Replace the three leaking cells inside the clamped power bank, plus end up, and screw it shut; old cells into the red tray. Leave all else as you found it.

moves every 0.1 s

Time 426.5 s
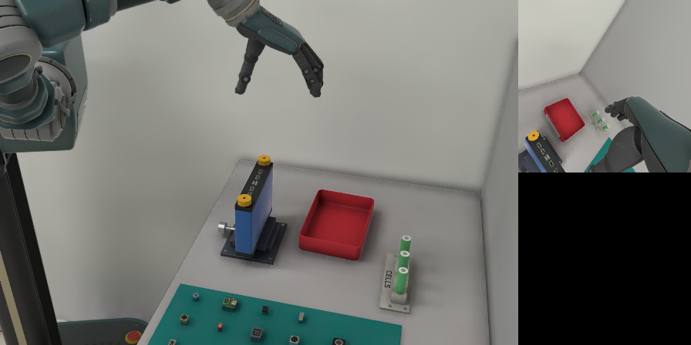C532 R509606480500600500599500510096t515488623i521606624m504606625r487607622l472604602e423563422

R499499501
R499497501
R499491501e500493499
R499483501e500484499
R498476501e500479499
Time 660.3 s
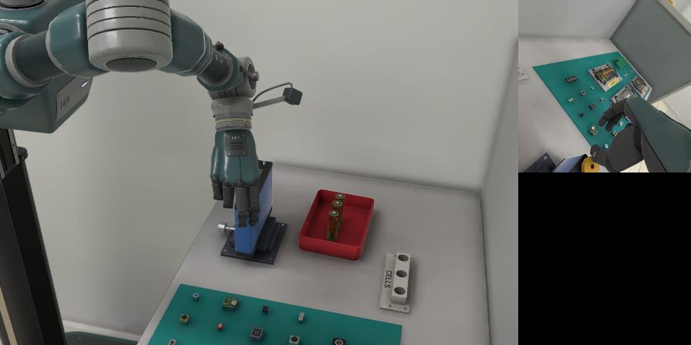C532 R496655460500600500511500401030t518527623i524572625m506572625r490541564l478539556e463561425

R493500518500487500500t494498501
R497500521500487500500t496494501r500500502l501500502
R501500520500487500500t499490502r500500501
R506500516500487500500t503489502
R512500509500488500500t506490502
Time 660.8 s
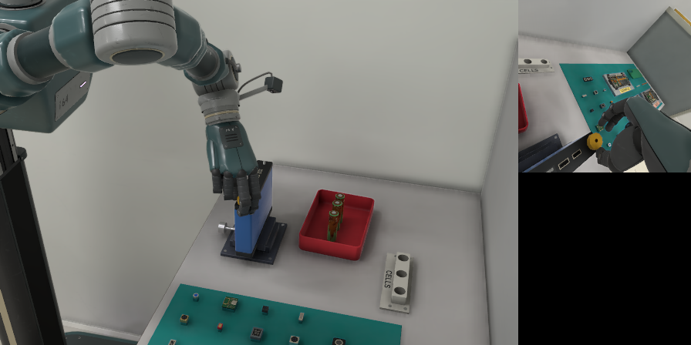C532 R495655468500600500534500406033t509524624i524572625m506572625r490540566l479539559e465561429

R514500500500488499500t506493501
R515500493500488499500t505497501e494498491
R512499489500488500500t504501500e492502484
R510499486500488500500t503506500e491510476
R504500487500488500500t500511499e490510475
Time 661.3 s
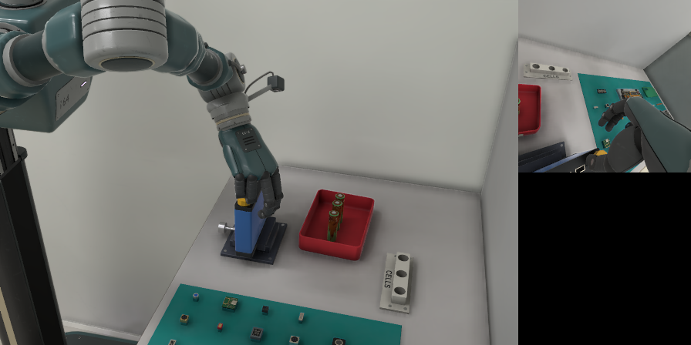C532 R503655466500600500554500416046t520511625i524572625m506572625r490540566l479539559e462562422

R497500490500488499500t496513499
R489500497499487499500t492511499
R484500504499487500500t491505499
R484501511500488501500t492500500
R485501516500488500500t495494500
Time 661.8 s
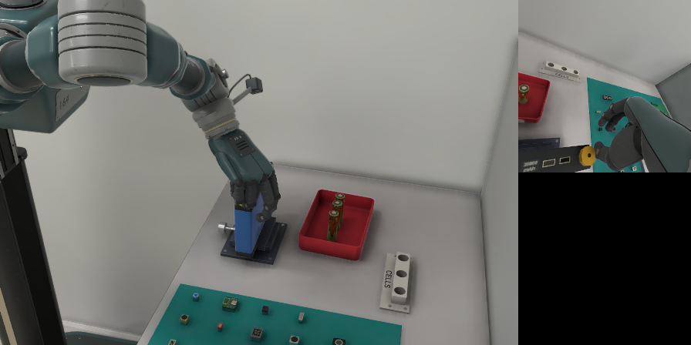C532 R499654464500600500571500430024t513533622i524572625m506572625r490540566l479539559e458562416

R490501518500487500500t498489502
R497500518500487500500t501487502
R505500515500488500500t505489502
R512500509500488500500t506493501e499499499
R516500503500488500500t506496501
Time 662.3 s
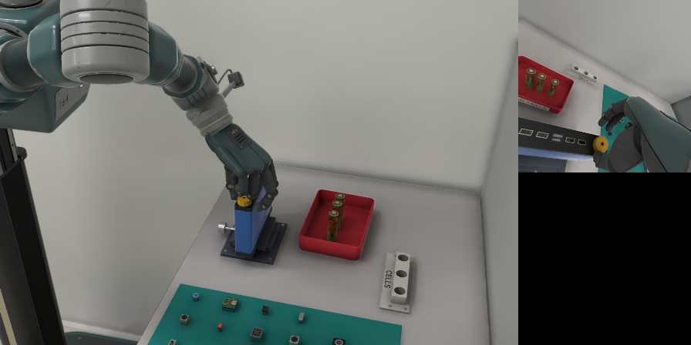C532 R499655471500600500585500448040t511517624i524572625m506572625r490540566l479539559e458562417

R518499498500488500500t506500501e493506487
R516500494500488499500t505505500e491515479
R512500491500488499500t502510500e489514479
R503500491500489500500t497513499
R494500492500488500500t493512499e484508479
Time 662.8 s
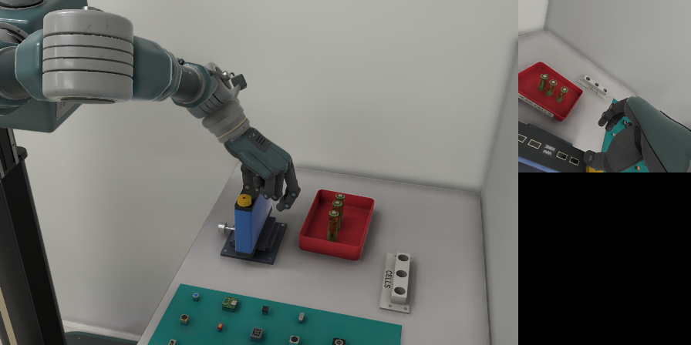C532 R506655469500600500595500468041t525516625i524572625m506572625r490540566l479539559e454566409

R486500494500488500500t492510499e483514476
R480501497500488500500t487505499e484513479
R479501502500487500500t485497500
R479502508499487500500t486489502
R485503512499487501500t488481504
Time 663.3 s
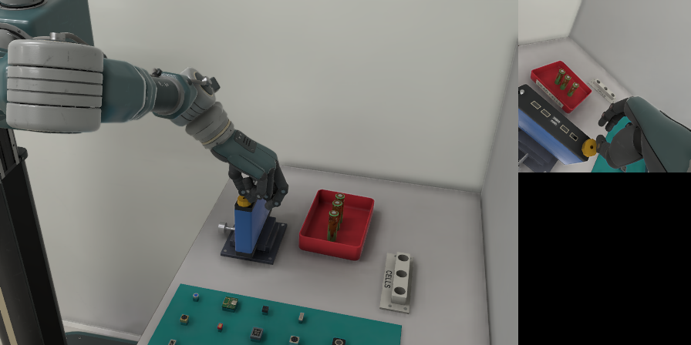C532 R500654468501600500599499489015t515542619i524572625m506572625r490540566l479539559e447570401

R493504515500487501500t491474505
R501504515500488501500t497468506
R506504515500488501500t500465506
R509504513501487502500t504466505
R510505509501488502500t509469504
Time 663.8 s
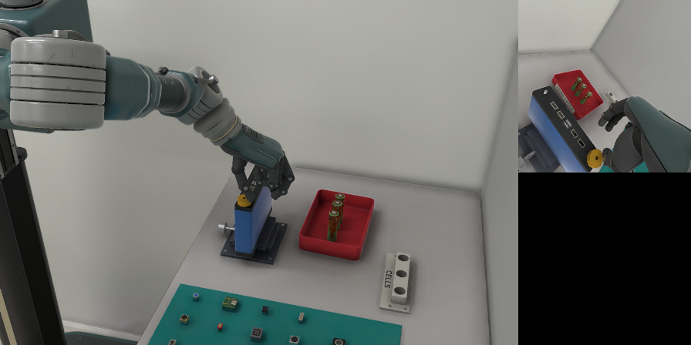C532 R504653474501600499599499513031t498526621i524572625m506572625r490540566l479539559e448569402

R507506503501488501500t515474504
R502506498501489500500t519480503e492512488
R494504494501489500500t523486503e487513485
R486504492501489501500t525491501e482514481
R480505494501489501500t522493501e480516479
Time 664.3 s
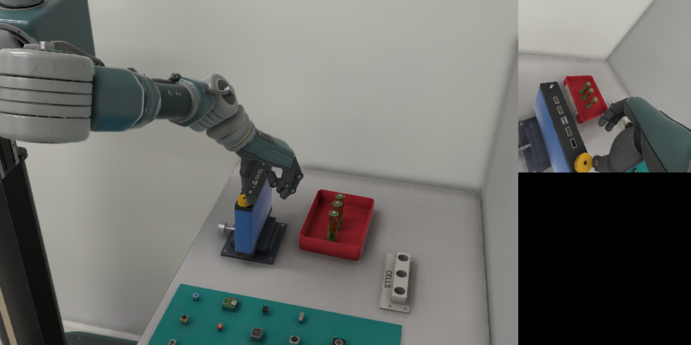C532 R506653471501600499594500535041t511516625i524572625m506572625r490540566l479539559e444572397

R476505496501489500500t518491500e481514483
R476505501501488501500t516487500e485507488
R478505507501488501500
R481505508501492501500t514482500
R484505504e494507495
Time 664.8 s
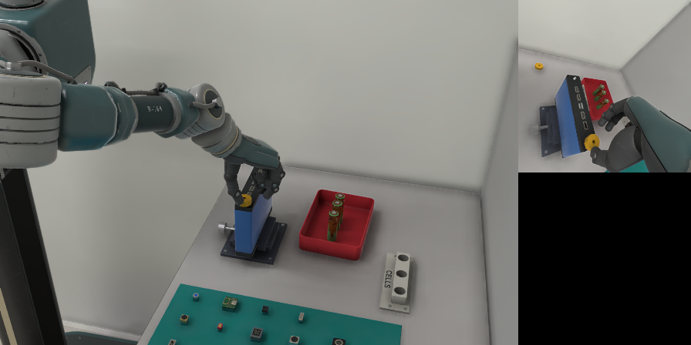C532 R497654471501600500585500553042t523515625i524572625m506572625r490540566l479539559e437574392

R492502500t500497500e495507496
Rt490510500e497505497
Rt488513500
Rt491510499
Rt495502499m500499500
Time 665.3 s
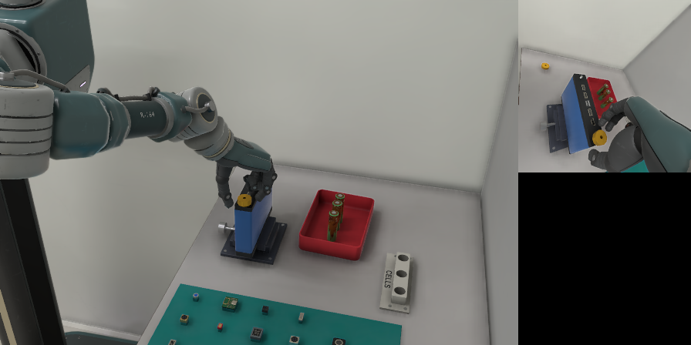C532 R496655471500600500585499553037t517520625i524572625m506572625r490540566l479539559e436576391

Rt498504500i500494500m500494500
Rt499509500i500489500m500489500
Rt500511500
Rt500510500i500495500m500495500
Rt500504500i499500500m501500500
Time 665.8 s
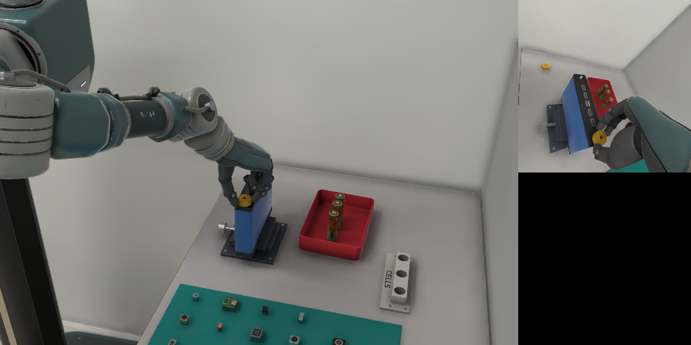C532 R496655471500600500585499553019t515529625i524563626m506562626r490540566l479539559e436576391

Rt501505499i499496499m500497499r500500499
Rt502513496i499492498m500492497r500500497l500500498
Rt502521493i498487496m499488495
R499501502499509501500t502520493r500500497l501500497
R498501502499521501500t503522492i498487496m499488495r500500497
R499501502500534500500t504521493r500500497l501501498
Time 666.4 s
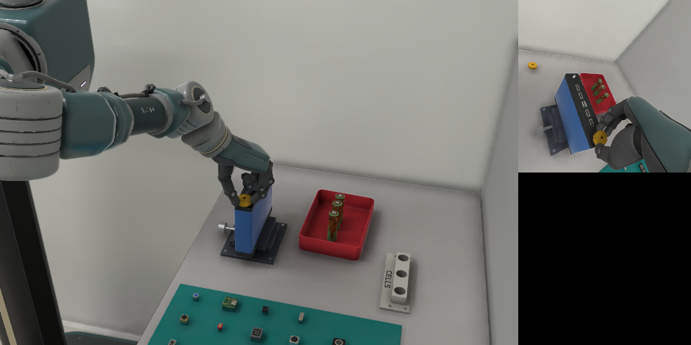C532 R496655471499600500594501535016t512530624i524560625m506562625r490540562l479539556e438577392

R499501501500545500500t506520493i498489496r500500497l500500498e527506516
R499501501500541500500t508520494i498491497m500488495r500500497l500500498
R499501501499528500500t509517495i498493498m500488495l500500498
R499500500500492500500t512518495m499487495r500501497l500501498e493499496
Rt514518495l500501498
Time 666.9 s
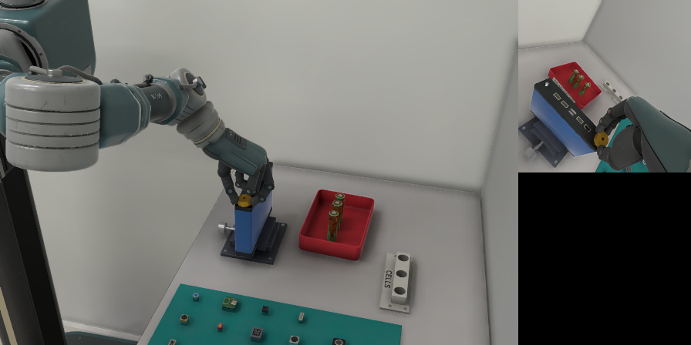C532 R496655471500600501600500503016t510530624i524558625m506562626r491541558l479540553e446579397

Ri499496499
Ri498492497r499501499l500501499
hold
R499500501t507512497i498495498m500492497
R499500502t502503500i500499500m500498500r501500500
Rt500499500i500501500m500501500r501499500l500499500
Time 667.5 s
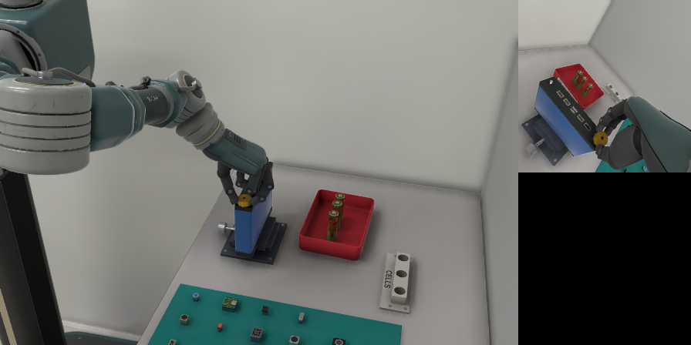C532 R496655471500600501600500504018t510529624i524559625m506563626r490542557l478541551e445578396

R499500501t501499500i500502500m500501500
Rt502499499i500503500m500502499
Rt502498500i500503500m500502500
R499498500t502494500i500510500m500506499r500499502l501500502
R499491501t502492500i500511500m500507499r500499504l501499503
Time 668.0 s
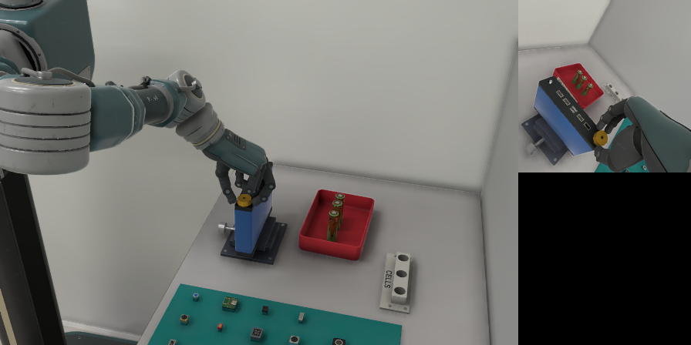C532 R496654471500600501600500504028t512525624i525567625m506569626r491540558l479540552e444578396

R499482502t503495500i499508500r499500507l500499503
R500471504r499501505l500499505
R500468510500499500500
R501481527500496500500m501500500r500500502l500500504
R503498543500494500500r500500502e532492529
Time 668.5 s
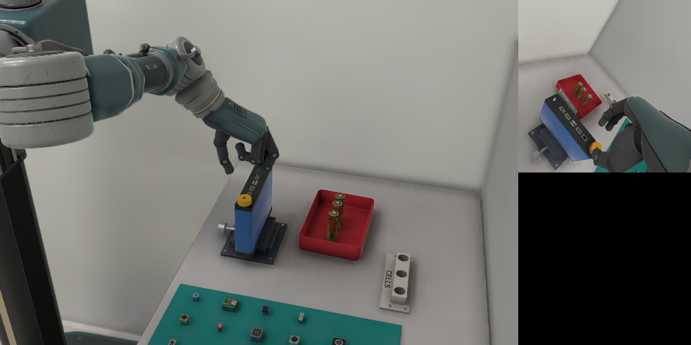C532 R496643479500600501600500507036t514521624i524572625m506573625r490540564l478539559e445572398

R505510551499494500500e540496536
R504514552500494499500r500500501e539503539
R502514551500493499500l501500500e535507539
R502511551500493499500e532509540
R503510552501493500500e528508542
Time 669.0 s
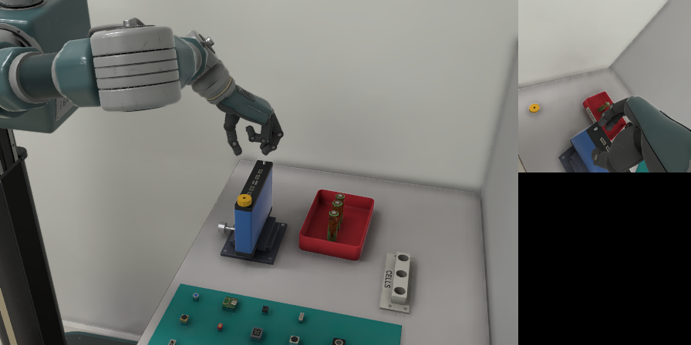C532 R499649506501600500598500519036t514521624i524572625m507573625r490540566l479539559e465573420

R503511552501494500500e525509543
R503514551500494499500e523513543
R503519549500494499500e520516542
R503524546501494499500e517521540
R503530542501494499500e514524537
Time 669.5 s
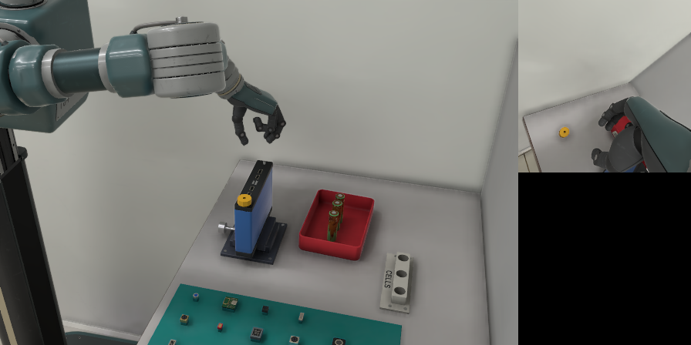C532 R501659532501600501595499530036t514521624i524572625m507573625r490540566l479539559e477580444

R502537535501495499500e511532531
R501541526500497500500e508550519
R500541516500498500500
R500537508e499556501
R499528503e496548494
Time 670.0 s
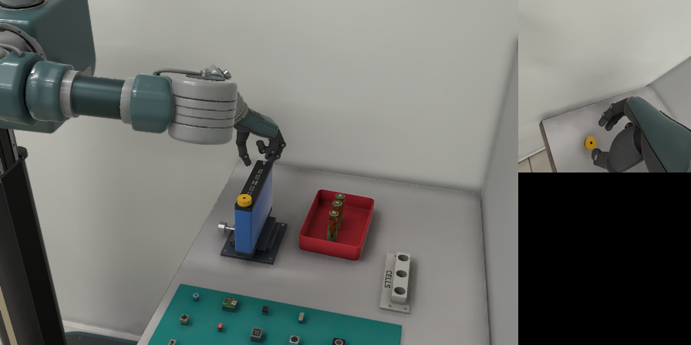C532 R502680542501600501594499535036t514521624i524572625m507573625r490540566l479539559e481603454

R499518499e496529495
R500507500
hold
hold
hold
R499506500
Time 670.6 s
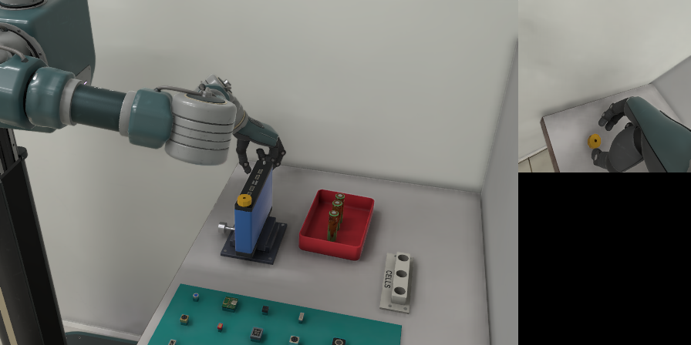C532 R502683542501600501594499535036t514521624i524572625m507573625r490540566l479539559e480611453

R499512500
R499514500
R499511501
R499507501
hold
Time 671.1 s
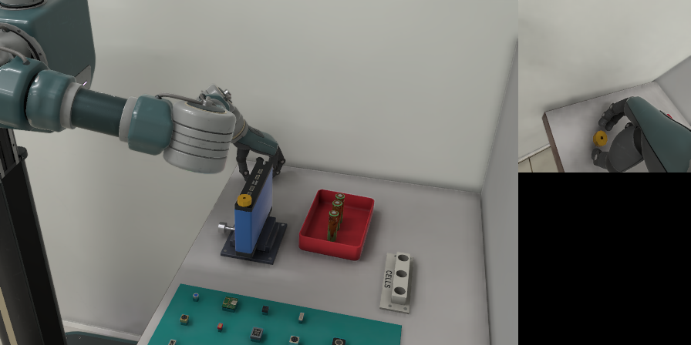C532 R502689542501600501594499535036t514521624i524572625m507573625r490540566l479539559e479615453

R499500500
hold
Rt501502500i500497500m500498500
Rt501508500i500492500m500492500
Rt501503500i500497500m500497500
Rt501505499i500498499m500498499
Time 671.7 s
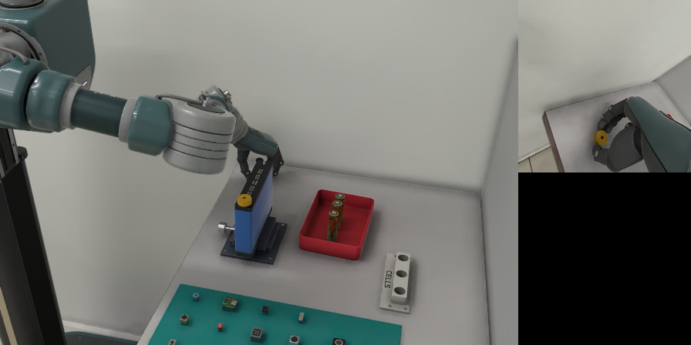C532 R502689542501600501594499535027t515526624i524567625m507568625r490540566l479539559e479615453

Rt500500501i500498500m500499500
Rt500502500i500496500m500496500
Rt499502501m500497501
Rt500505500i500496500m500496500
Rm500496500
Rt500505498m499498499
